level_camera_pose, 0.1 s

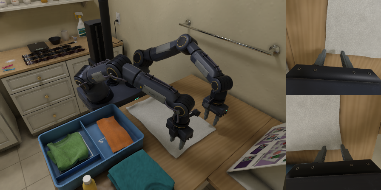R 150 672 524, 0 100 1, 60 1 -80, 44. L 344 673 668, 0 100 0, -60 0 80, 44. Base. Camera 733, 0 61 79, 100 0 0
R538668381500600501560501420044 L586668417500600500440500580044 B500500500

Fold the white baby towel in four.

R538672380500600500560500420044 L586672416500600500440500580044
